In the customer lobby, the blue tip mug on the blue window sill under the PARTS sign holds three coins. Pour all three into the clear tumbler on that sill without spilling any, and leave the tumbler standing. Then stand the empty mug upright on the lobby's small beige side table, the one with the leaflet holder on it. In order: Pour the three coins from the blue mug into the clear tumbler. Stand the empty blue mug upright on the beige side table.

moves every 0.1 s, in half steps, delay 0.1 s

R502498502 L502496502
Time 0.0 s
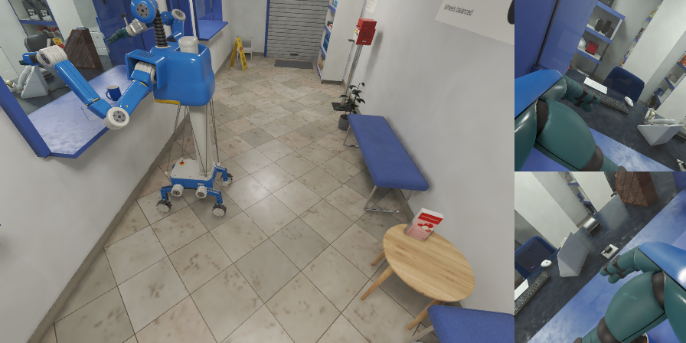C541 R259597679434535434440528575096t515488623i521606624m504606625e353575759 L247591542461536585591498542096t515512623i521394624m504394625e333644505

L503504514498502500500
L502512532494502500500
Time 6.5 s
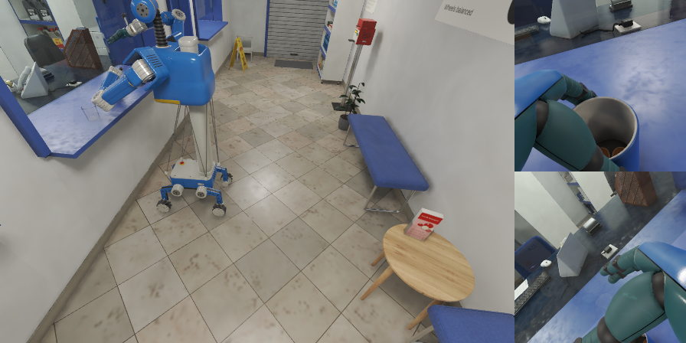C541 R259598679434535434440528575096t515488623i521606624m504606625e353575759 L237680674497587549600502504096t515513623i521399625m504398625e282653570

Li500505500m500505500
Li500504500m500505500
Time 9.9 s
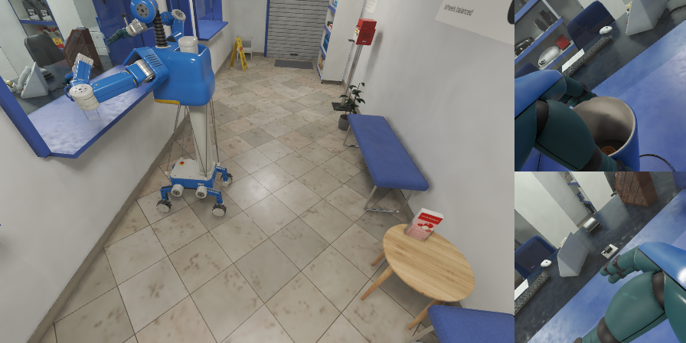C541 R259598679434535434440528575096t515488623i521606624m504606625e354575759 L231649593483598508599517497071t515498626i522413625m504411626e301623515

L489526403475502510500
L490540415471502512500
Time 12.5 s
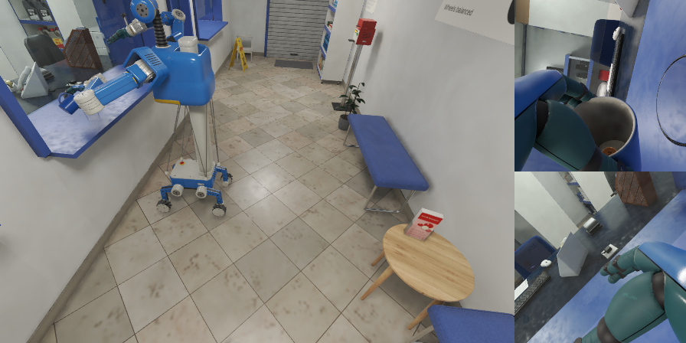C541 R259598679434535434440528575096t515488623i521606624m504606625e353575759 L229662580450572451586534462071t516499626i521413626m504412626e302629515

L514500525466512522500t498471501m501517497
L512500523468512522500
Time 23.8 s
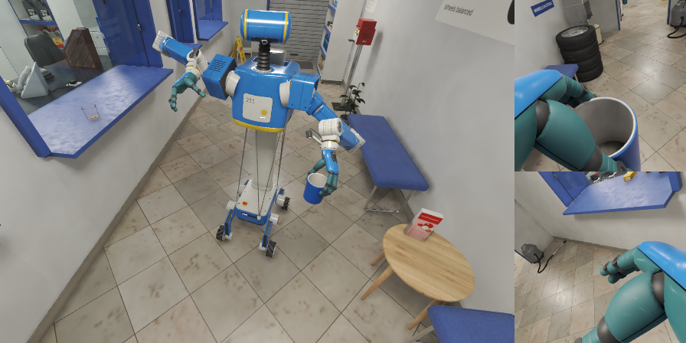C541 R438597462547535419412528462096t515488623i521606624m504606625e385576574 L563648405458587474455504589072t516500626i521413626m504412626e622652489

B526497527
B532497534
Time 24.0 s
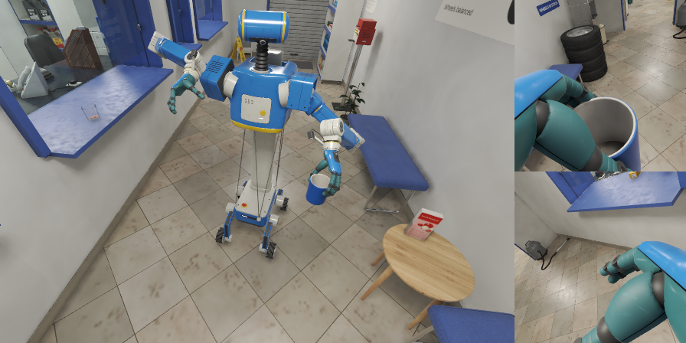C541 R439597455549535420413528459096t515488623i521606624m504606625e384575567 L566648402459587473452504587072t516500626i521413626m504412626e622652489

B538497541
B544496547
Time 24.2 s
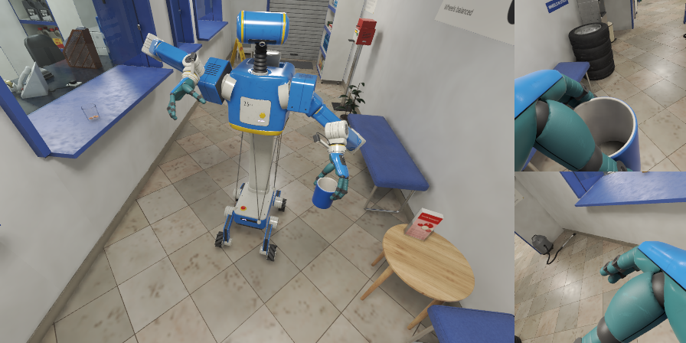C541 R444598441555535424416528452096t515488623i521606624m504606625e379575546 L574648397461587470445504584072t516500626i521413626m504412626e623652488

B549496554
B554496559
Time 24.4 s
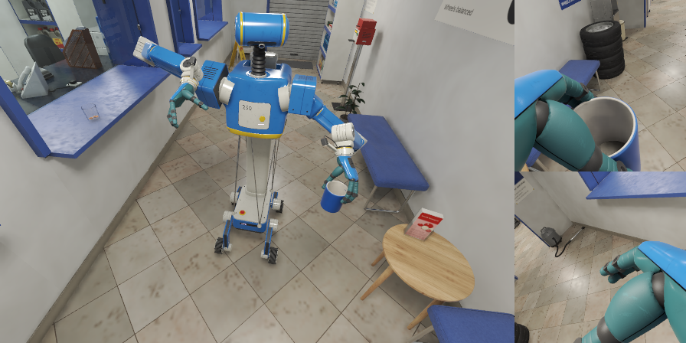C541 R449597426561535429421528446096t515488623i521606624m504606625e377575525 L582648393463587467439504579072t516500626i521413626m504412626e625652488

B558496563
B563496568
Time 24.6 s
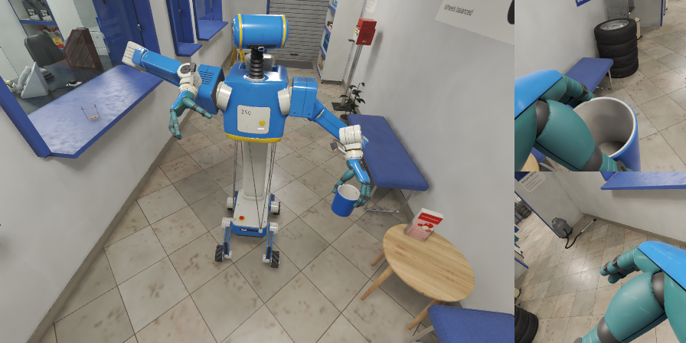C541 R455597413566535433425528440096t515488623i521606624m504606625e376575514 L590648390466587465434504575072t516500626i521413626m504412626e625652487

Lt500470500i499531495 B565496571
B569496575
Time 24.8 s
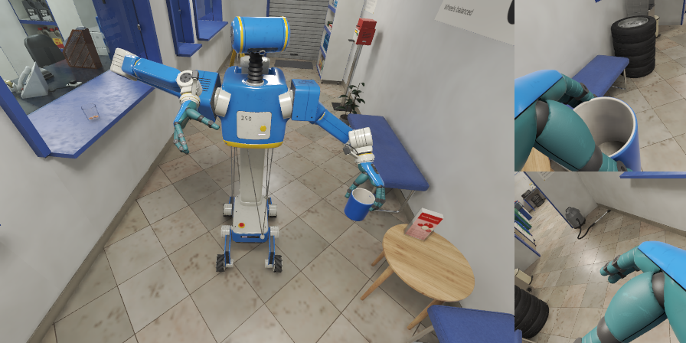C541 R465598395572535440431528433096t515488623i521606624m504606625e376575488 L602648386470587461426504567072t516500626i521413626m504412626e627652486

B571496576
B573496578
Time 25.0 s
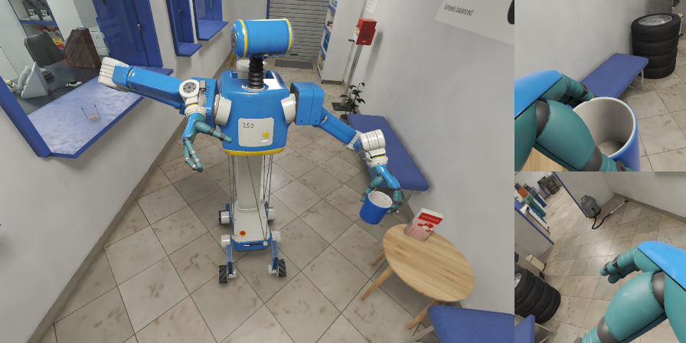C541 R478598376579535449439528426096t515488623i521606624m504606625e380575459 L616648383474587458419504559071t515499625i521414626m504412626e629652486

B573496579
B572496579
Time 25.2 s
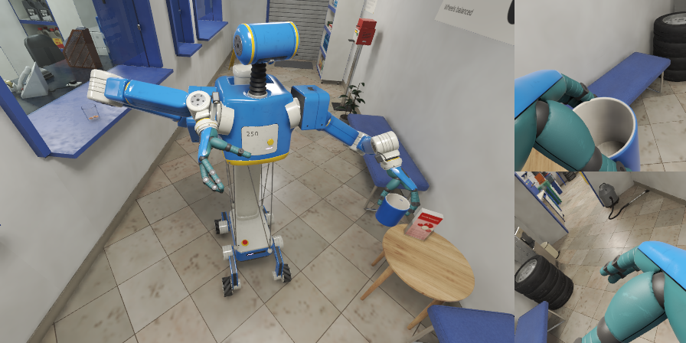C541 R499598354585535461451528418096t515488623i521606624m504606625e392575415 L634648381481587455411504546071t515499625i521414626m504412626e632652485

B573496580
B572496579
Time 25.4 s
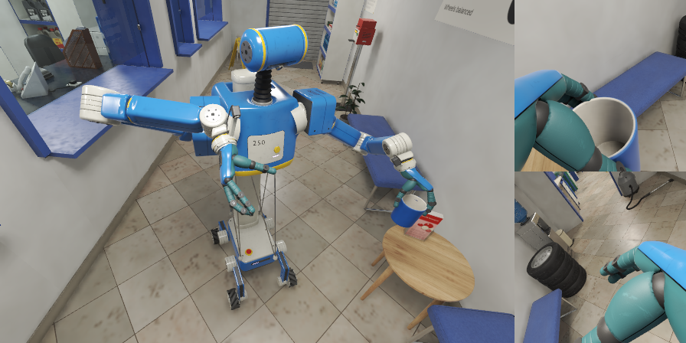C541 R513598343588535469459528413096t515488623i521606624m504606625e397575401 L645648382485587453407504538071t515499625i521414626m504412626e633652485

B570496575
Lt502470501 B568496574
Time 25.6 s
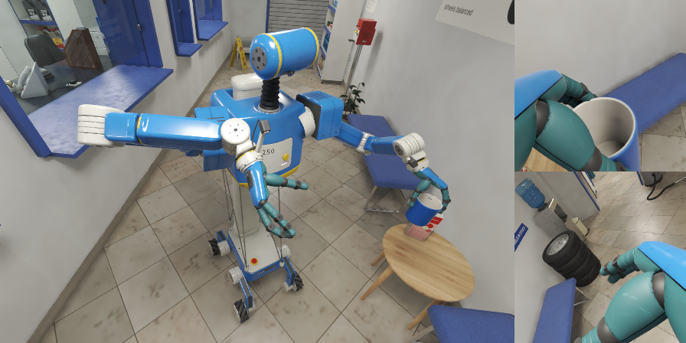C541 R533598330591535480469528409096t515488623i521606624m504606625e411575373 L659648384490587452404504527071t515499625i521414626m504412626e635652486

B565496571
B562496567
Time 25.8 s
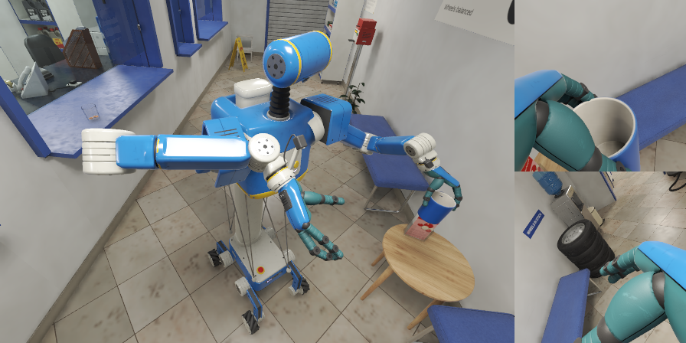C541 R553598320593535490479528406096t515488623i521606624m504606625e427575349 L672648387496587451401504516071t515499625i521414626m504412626e637652486

B558496562
B552497557
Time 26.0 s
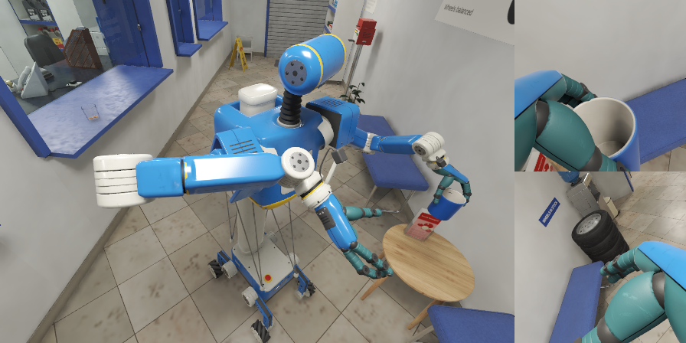C541 R571598313594535499488528405096t515488623i521606624m504606625e444575329 L684648392500587451400504506072t515500625i521414626m504412626e639652486

B548497552
B542496546
